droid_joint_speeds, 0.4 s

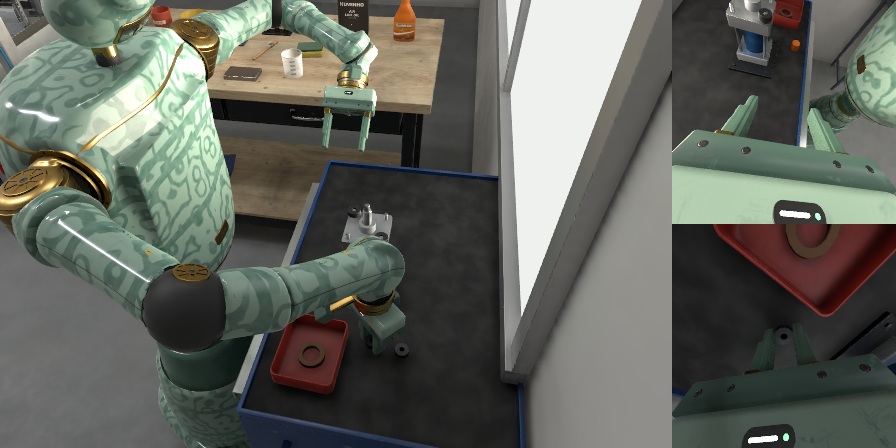R joints 101 29 -120 89 -103 75 -13, 496 -172 27, 0 0 -100, -74 68 1, 25. L joints 70 80 -74 119 146 -68 133, 363 225 152, -1 -77 -64, -100 0 1, 70. Torso joints 419. Base. Camera 575 -636 795, -19 68 -71, 97 22 -5

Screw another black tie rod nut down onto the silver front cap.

[0.44, -0.05, -0.04, 0.21, 0.25, 0.18, -1.92, 0.87, 0.00, 0.00, 0.00, 0.00, 0.00, 0.00, 0.00, 0.36, 0.000, 0.000, 0.000, 0.000]
